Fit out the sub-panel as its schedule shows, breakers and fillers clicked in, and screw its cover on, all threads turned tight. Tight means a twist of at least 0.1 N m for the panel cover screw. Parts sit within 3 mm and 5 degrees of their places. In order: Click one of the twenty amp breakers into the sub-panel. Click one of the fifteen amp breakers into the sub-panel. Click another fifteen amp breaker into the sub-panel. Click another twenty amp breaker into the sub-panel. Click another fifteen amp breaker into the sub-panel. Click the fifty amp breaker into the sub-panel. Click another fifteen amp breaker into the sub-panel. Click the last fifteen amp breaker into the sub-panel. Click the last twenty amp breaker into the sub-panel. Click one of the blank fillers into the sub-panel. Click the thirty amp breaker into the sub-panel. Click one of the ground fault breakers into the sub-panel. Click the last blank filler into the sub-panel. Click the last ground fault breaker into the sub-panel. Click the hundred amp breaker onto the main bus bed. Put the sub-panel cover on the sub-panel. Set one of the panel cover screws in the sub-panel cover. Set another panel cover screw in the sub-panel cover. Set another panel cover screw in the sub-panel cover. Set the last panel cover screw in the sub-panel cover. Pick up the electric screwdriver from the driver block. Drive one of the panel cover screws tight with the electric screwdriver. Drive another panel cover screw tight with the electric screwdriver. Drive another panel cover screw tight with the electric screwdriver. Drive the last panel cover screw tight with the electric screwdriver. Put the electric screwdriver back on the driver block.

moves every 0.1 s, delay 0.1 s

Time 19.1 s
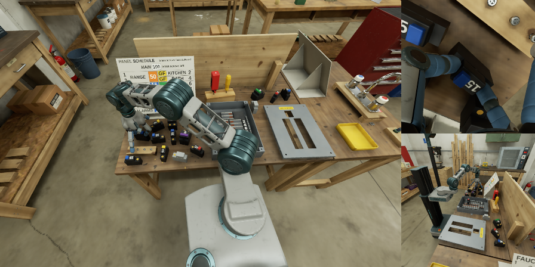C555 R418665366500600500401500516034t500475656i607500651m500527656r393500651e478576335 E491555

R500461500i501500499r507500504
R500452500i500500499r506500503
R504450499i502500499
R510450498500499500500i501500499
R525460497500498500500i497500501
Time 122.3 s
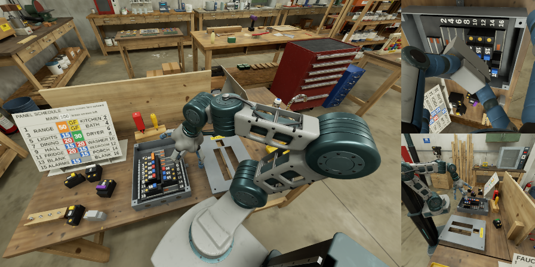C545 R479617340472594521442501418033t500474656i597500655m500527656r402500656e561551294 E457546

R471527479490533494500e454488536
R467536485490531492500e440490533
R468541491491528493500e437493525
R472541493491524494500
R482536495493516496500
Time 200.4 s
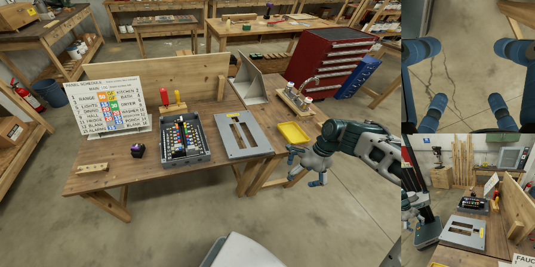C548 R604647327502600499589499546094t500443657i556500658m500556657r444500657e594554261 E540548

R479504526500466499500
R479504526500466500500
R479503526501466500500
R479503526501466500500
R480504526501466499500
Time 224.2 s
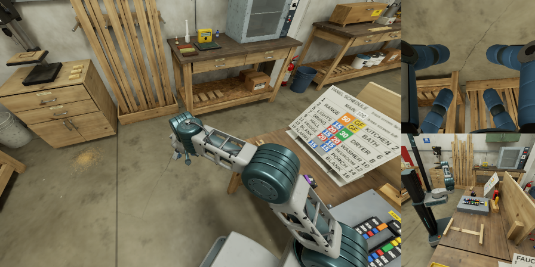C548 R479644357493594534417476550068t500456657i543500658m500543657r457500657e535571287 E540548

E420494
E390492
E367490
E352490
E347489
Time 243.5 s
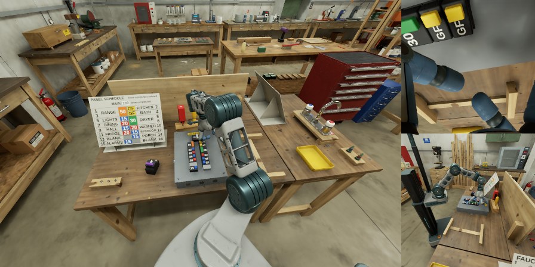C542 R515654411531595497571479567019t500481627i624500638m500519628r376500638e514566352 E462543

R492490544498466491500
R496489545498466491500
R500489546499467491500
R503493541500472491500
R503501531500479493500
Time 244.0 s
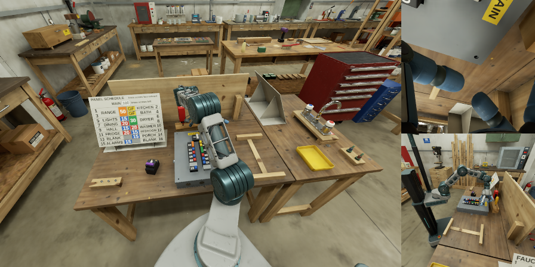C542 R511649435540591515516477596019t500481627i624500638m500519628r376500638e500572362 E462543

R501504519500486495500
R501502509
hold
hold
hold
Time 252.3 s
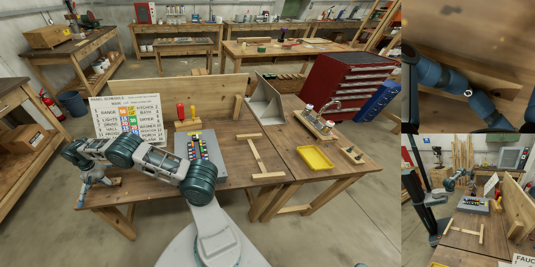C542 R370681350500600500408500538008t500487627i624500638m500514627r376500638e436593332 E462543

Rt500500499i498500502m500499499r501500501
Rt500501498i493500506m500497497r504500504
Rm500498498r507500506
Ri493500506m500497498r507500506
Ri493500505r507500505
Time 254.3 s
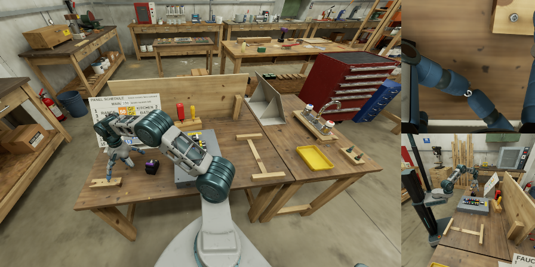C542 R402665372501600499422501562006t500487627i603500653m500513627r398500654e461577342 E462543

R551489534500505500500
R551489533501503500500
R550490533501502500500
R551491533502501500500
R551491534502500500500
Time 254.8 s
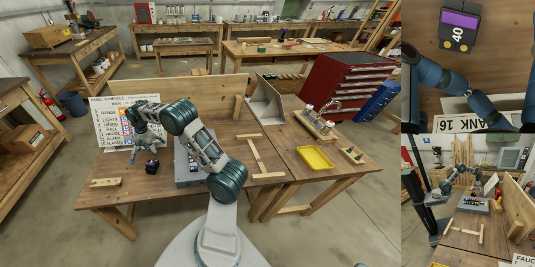C542 R429660390499600500426500568006t500487627i603500653m500513627r398500654e481570347 E462543

R550492535
R549493536501499500500e530500510
R546496540501500500500
R542498544501502500500
R530504548500504500500
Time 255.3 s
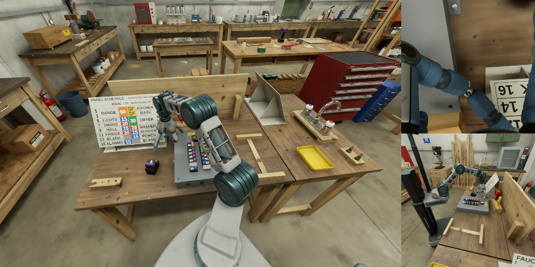C542 R454656409499600502426497567006t500487627i603500653m500513627r398500654e496569353 E462543

R515512550499506499500
R503518544498507499500
R497521530499506499500
R497517516500504499500
R498508506
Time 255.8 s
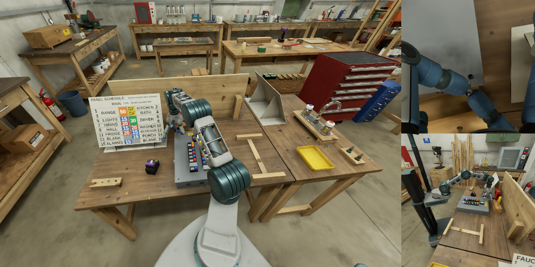C542 R461663429500600499433500574006t500487627i603500653m500513627r398500654e495581367 E462543

hold
hold
hold
R499504499
R500508499
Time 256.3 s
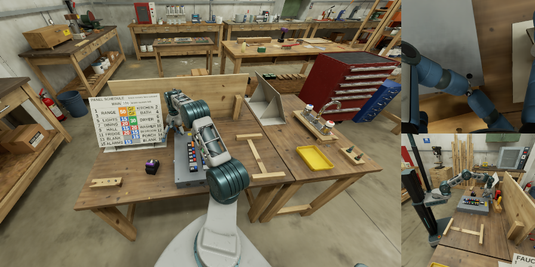C542 R460665431500600500434500575006t500487627i603500653m500513627r398500654e493583369 E462543

R500509499
R500507500
hold
hold
hold
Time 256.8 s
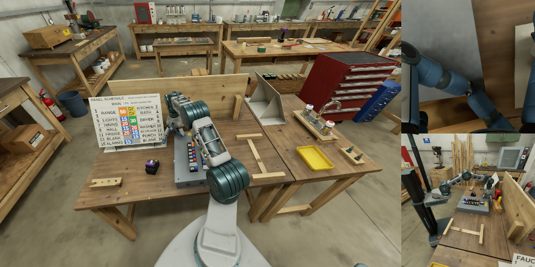C542 R460669431500600500434500575006t500487627i603500653m500513627r398500654e493584369 E462543

hold
R500502500
R500503500
hold
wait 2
R500502500
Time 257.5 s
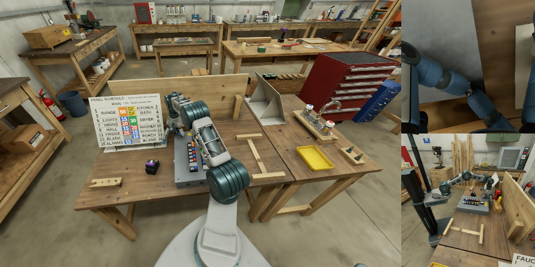C542 R460669431500600500434500575006t500487627i603500653m500513627r398500654e493584370 E462543

R500504500
hold
hold
hold
Rm500499499
Rt500501500m500501500
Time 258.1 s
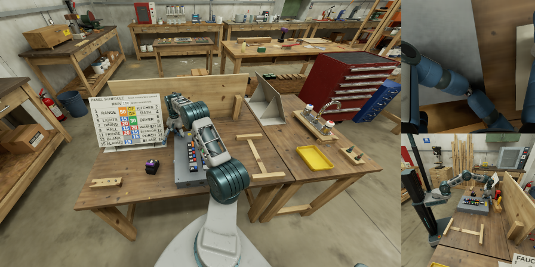C542 R460670431500600500434500575006t500487627i603500653m500513627r398500654e493585370 E462543

Rt500498500m500502500
Rt500495500m500504500
Rt500495500
Ri504500498m500503500r496500498
Rt500498500i512500492r488500492
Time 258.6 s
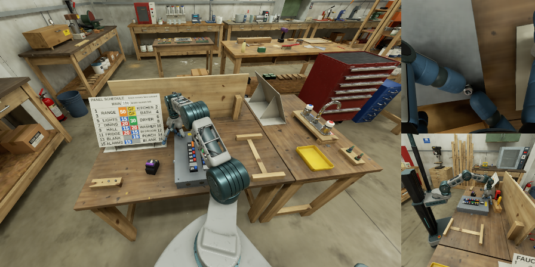C542 R460670431500600500434500575015t500483627i603500653m500517627r397500653e493585370 E462543

Ri514500491r486500490
Ri513500490m500501500r486500490
Ri510500492r490500493
R500493499i507500494r493500495
R500481498r496500496e503494496
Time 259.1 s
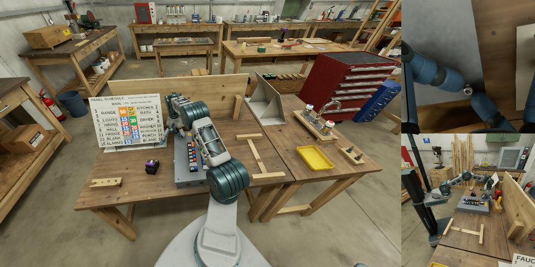C542 R460670431500600500434500575018t500481627i620500641m500518627r380500641e493585370 E462543

R501475486500500501500e510483487
R504478467501501502500e518470475
R500483451501498501500i501500499r499500499e519466464
R490486443501492501500
R475491444500484500500
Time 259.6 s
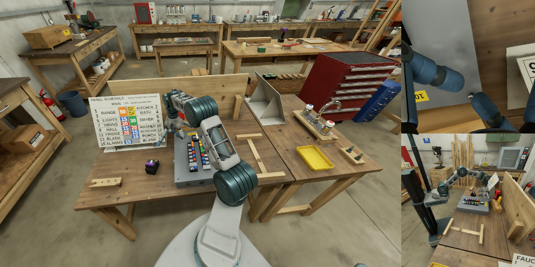C542 R460660419499600502433498575018t500481627i623500639m500519627r377500639e498573360 E462543

R464496449499477498500
R455499455498472497500
R449502459498469496500
R447503462499468496500
R446505464500467497500
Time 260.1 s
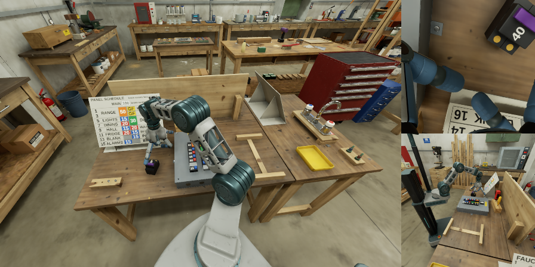C542 R439658391502600501406502535018t500481627i624500638m500519627r376500638e490567347 E462543

R446506465500466497500e461512488
R447508465500466498500e461514488
R447509465500466499500e463515487
R448510465500466500500
R448512465499466501500
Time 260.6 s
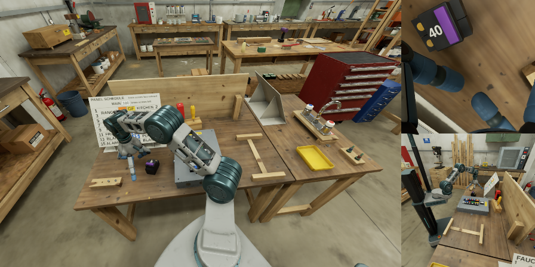C542 R410662373505600503404506474018t500481627i624500638m500519627r376500638e470573341 E462543

R449514465498465502500
R450517466498466502500
R453520468498467502500
R461522473498473502500
R475524482498482502500
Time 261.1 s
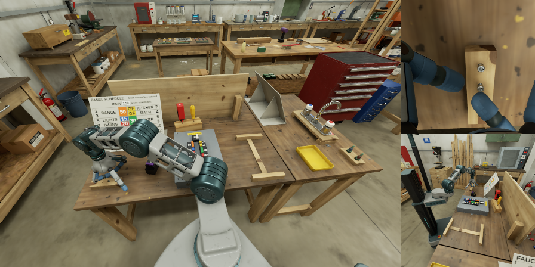C542 R384671355502600501437502423018t500481627i624500638m500519627r376500638e451581335 E462543

R488519492499491501500
R496509498
hold
R500499500
hold
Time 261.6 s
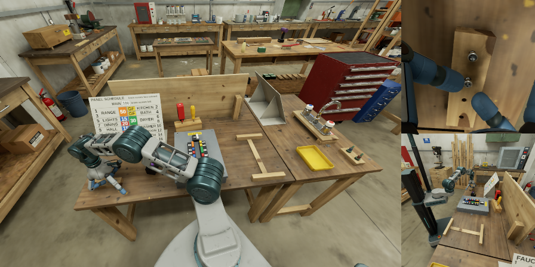C542 R379677351501600500447500415018t500481627i624500638m500519627r376500638e444587333 E462543

R500501500
R501505500
R501509501500500501500
R500510501
R500508500e501508501
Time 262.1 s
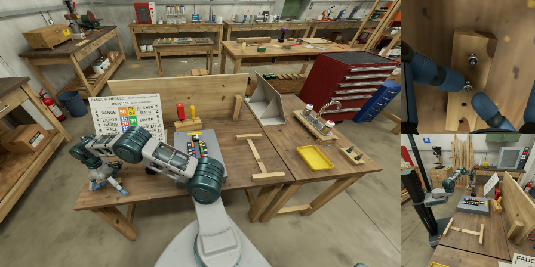C542 R379679351500600500447500416018t500481627i624500638m500519627r376500638e444588333 E462543

R500505500e499507501
R500502500
Rt500500501
Rm500501501
hold
Rt500504501m500496501
hold
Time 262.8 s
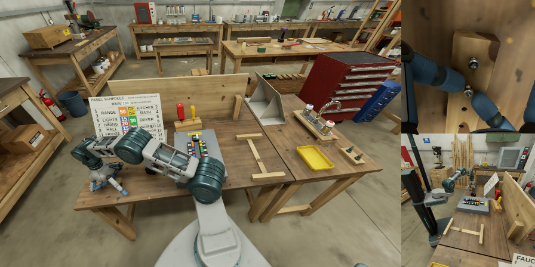C542 R379681351499600500446500416018t500482627i624500638m500519627r376500638e444589334 E462543

Rt500505501m500496501
Rt500505500m500495500
Rt500505500m500495500
Rt500500499m500499499
Rt500500498i497500503m500498497r503500503
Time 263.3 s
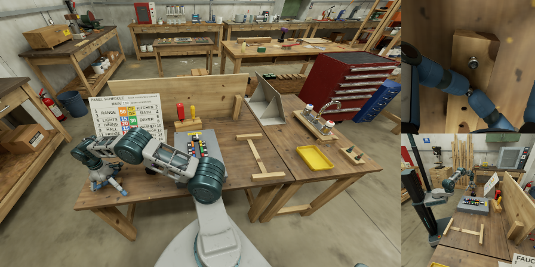C542 R379681351499600500446500416006t500488628i624500638m500513628r376500638e444589334 E462543

Ri493500506r507500506
Rt500502499i493500506m500497498r507500506
Ri493500506r507500506
R500501500i493500505r507500505
hold
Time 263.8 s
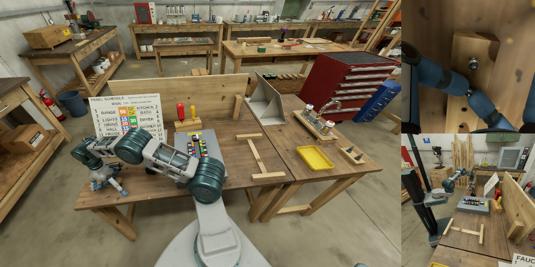C542 R379681351500600500446500416006t500488626i617500644m500513626r383500644e444589334 E462543

Ri496500503r504500503
R500500500i494500504r506500504
R500495500
R500489500i498500501r502500501
R500483500i498500501r501500501
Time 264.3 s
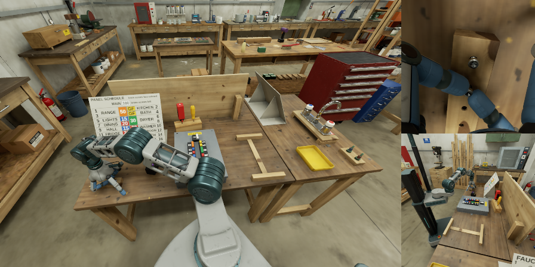C542 R379681351500600500446500416006t500488627i608500651m500513627r392500651e444589334 E462543

R503482502i498500501r502500501
R515484510500499500500
R530487519i497500502r499500499
R543487527500498500500r501500500
R549486531
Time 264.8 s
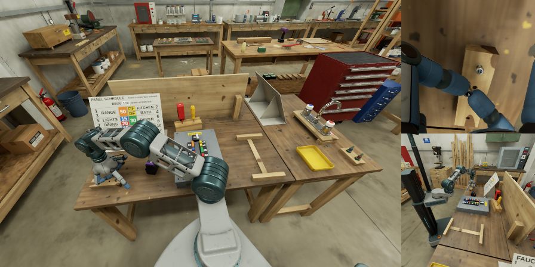C542 R385673355499600500447500415006t500488627i606500652m500513627r394500652e451583335 E462543

R551486533499498499500r503500502
R552486533499498499500i501500499r503500502e541486513
R553486533
R553486533500498500500
R552486533i498500501
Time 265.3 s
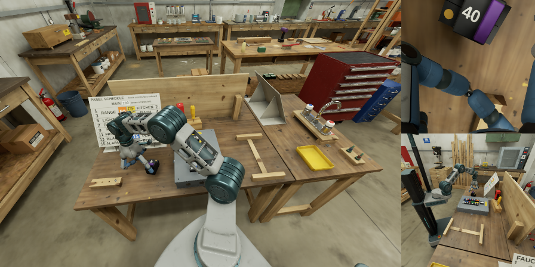C542 R415664374499600500450500413006t500488627i605500652m500513627r397500653e472573342 E462543

R551487533500498499500
R552486533500498499500
R552486533500498499500
R552486532e533497507
R552487533500499499500e531497507
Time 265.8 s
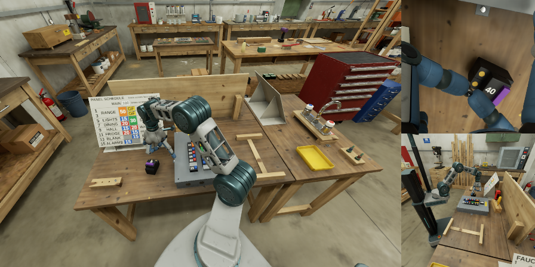C542 R442657391500600500454500411006t500488627i603500653m500513627r397500654e491567346 E462543

R552487533500498500500e530497508
R551486533500498500500
R552486533500498500500
R551486533500498499500
R551487533500498499500
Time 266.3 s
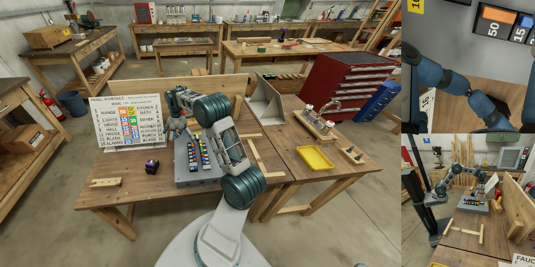C542 R470650408499600500457500410006t500488627i603500653m500513627r397500654e507565350 E462543

R551487533
R552486533500499500500
R552486532500498500500
R551487533e519512517
R551488532501498499500e517515518
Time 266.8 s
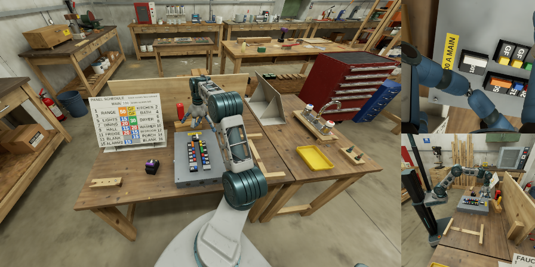C542 R497643426499600499460499408006t500488627i603500653m500513627r397500654e518567357 E462543

R547496530
R539507525500499500500
R524522516500499500500
R512533508
R504538502
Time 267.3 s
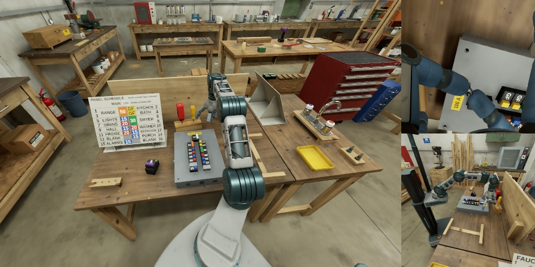C542 R517646438500600499462499407006t500488627i603500653m500513627r397500654e526576366 E462543

R501538501
R500536500
R499529500
R499517500
R500506499
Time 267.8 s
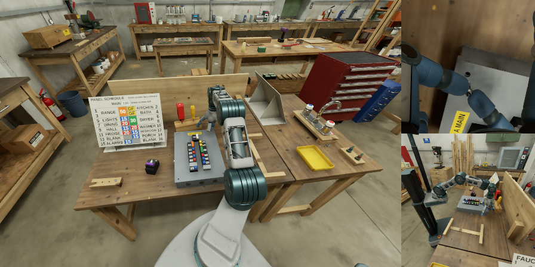C542 R518663438500600499462499407006t500488627i603500653m500513627r397500654e527581369 E462543

hold
hold
hold
R500504500
R500508500
R500509500
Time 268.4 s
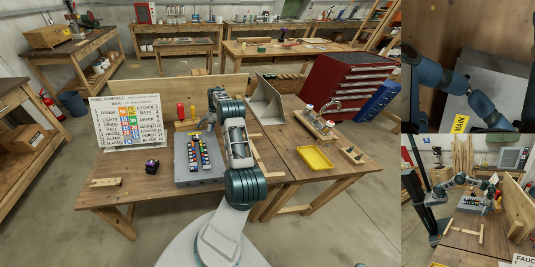C542 R518665438500600500462500407006t500488627i603500653m500513627r397500654e527581369 E462543

R500506500e502505500
R500503500
hold
hold
hold
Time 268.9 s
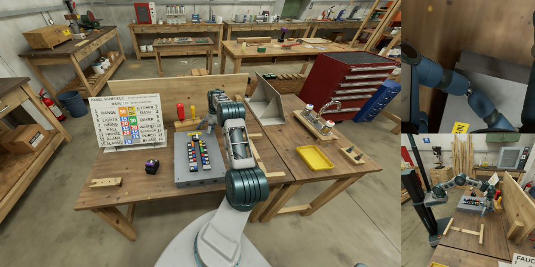C542 R518668438500600500462500407006t500488627i603500653m500513627r397500654e527583370 E462543

hold
R500502500
R500503500
hold
R500501500
hold
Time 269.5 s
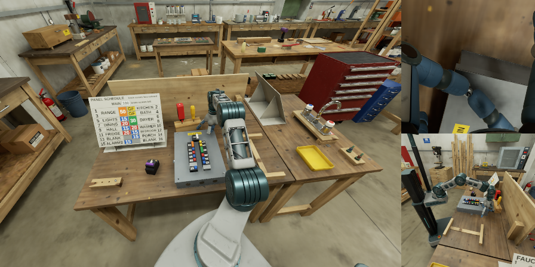C542 R518669438500600500462500407006t500488627i603500653m500513627r397500654e527584370 E462543

hold
hold
R500501500
R500503500
R500503500
hold
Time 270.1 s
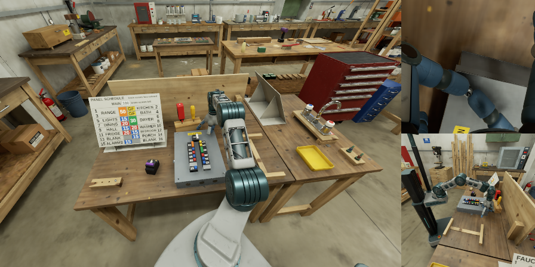C542 R518670438500600500462500407006t500488627i603500653m500513627r397500654e527584370 E462543

hold
Rm500498499
Rt500501500m500499500
Rt500499500m500501500
Rt500497500m500503500
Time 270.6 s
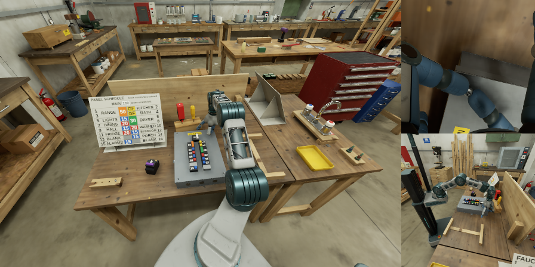C542 R518670438500600500462500407007t500488627i603500653m500514628r397500654e527584370 E462543

Rt500495499m500505499
hold
Rt500497500i508500495m500502500r492500495
Ri514500491r487500491
Rt500499501i514500490r486500490
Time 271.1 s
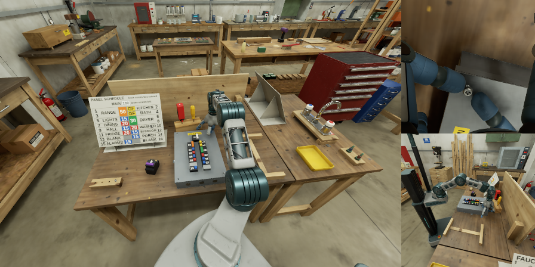C542 R518670438500600500462500407017t500482627i606500651m500518627r394500651e527584370 E462543

Ri513500490r487500490
R500498500i509500493r491500493
R500487500i506500495r494500495
R500473500r496500497
R500461500
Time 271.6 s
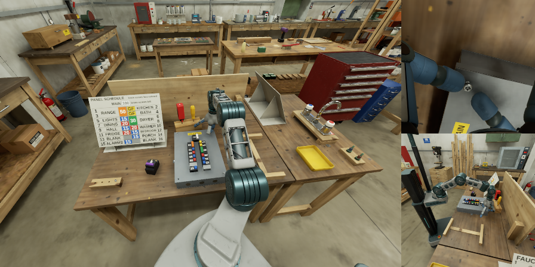C542 R518667438500600500462500407017t500482628i623500639m500518627r378500640e527583370 E462543

R499455499i501500499
R497451498
R493453495
R479466486
R464482476e489484481
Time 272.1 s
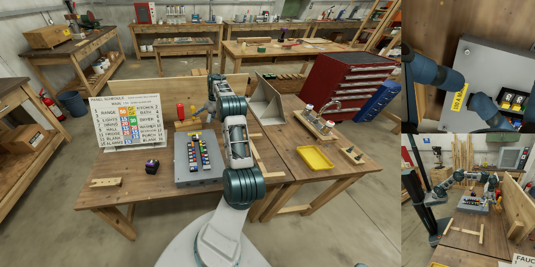C542 R516643437500600500462500407017t500482628i624500638m500518627r376500638e526575366 E462543

R453498469
R451508466
R449513466
R448513466
R449513465
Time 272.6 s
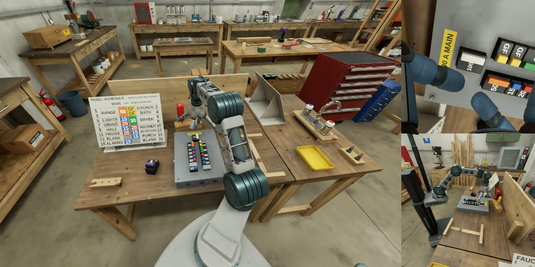C542 R491645420500600500462500407017t500482628i624500638m500518627r376500638e518567355 E462543

R449513465
R449513466e480500488
R449513466
R449513466
R449513466
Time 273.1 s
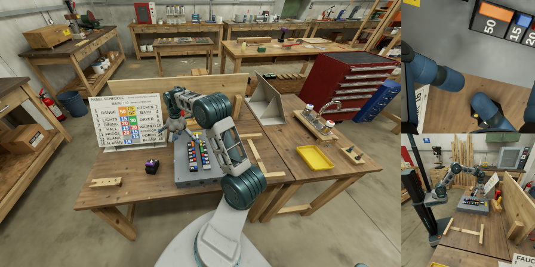C542 R464651402500600500462500407017t500482628i624500638m500518627r376500638e507564348 E462543

R449513466
R449513466
R449513466e470508493
R449513466e470509492
R450513466e468509492
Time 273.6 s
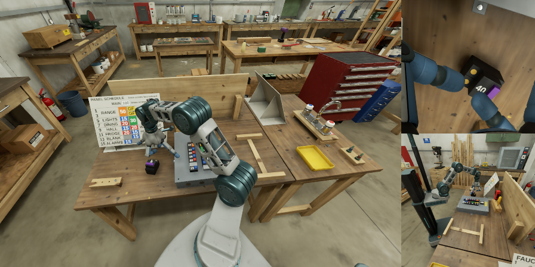C542 R437658384500600500462500407017t500482628i624500638m500518627r376500638e492566344 E462543

R449513466e465510492
R448513466e465513491
R449513466
R450513466
R450513466
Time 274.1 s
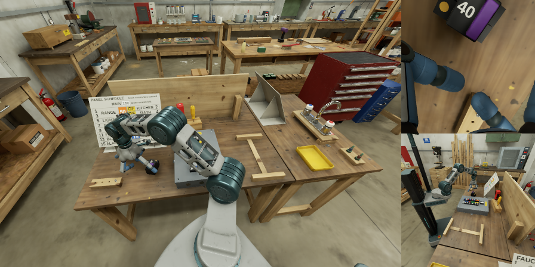C542 R410666366500600500462500407017t500482628i624500638m500518627r376500638e473573340 E462543

R451514467
R456516471
R470521480
R485523490
R495515497
